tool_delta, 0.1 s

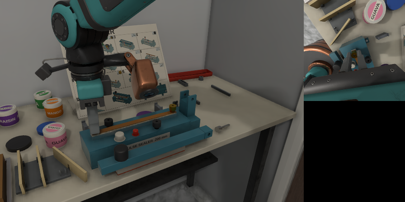R -131 294 461, 0 100 1, -32 0 95, 17. Camera 379, 0 45 89, 100 0 0

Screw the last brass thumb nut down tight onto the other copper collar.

R500500500500501515483
